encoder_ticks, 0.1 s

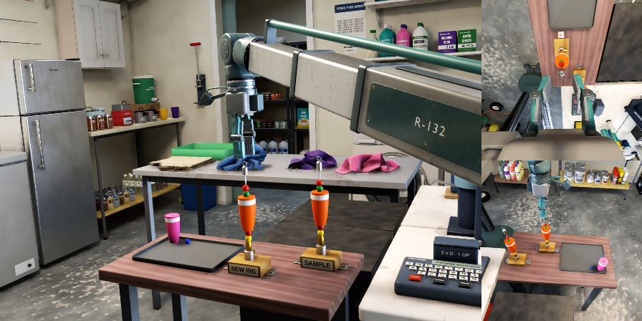R joints 37 103 155 155 0 -103 143, 652 -449 1073, 0 0 -100, 1 -100 0, 40. Torso joints 636. Camera 169 520 1229, 45 -88 -16, -89 -45 -5
2466,3221,155,155,2047,877,3675,40,636

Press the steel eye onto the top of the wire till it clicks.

2453,3245,170,170,2046,852,3688,40,636
